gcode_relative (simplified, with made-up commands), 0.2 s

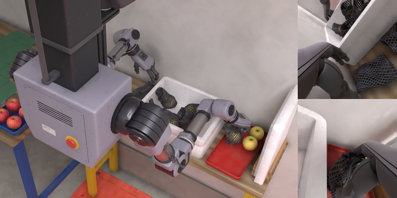R 594 -343 53, 1 -1 -100, 85 -53 1, 55, tips 15 9 124, 23 79 125, 5 79 125, -11 40 65, -27 38 58. L 647 145 101, 26 -1 -96, 5 100 0, 82, tips 15 2 124, 25 -95 125, 5 -95 125, -11 -40 66, -27 -38 59. Base. Camera -654 -622 1376, 63 36 -69, 52 -85 3

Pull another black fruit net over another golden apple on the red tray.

T1 G91 G1 X-0.1 Y-0.2 Z-7.2 A0.0 B0.0 C0.0 S44.0
T1 M100 (ring) 0.0 0.1 -1.7
T1 M100 (little) 0.0 0.0 -1.5
T2 G91 G1 X0.0 Y0.0 Z0.0 A0.0 B0.0 C0.0 S81.9
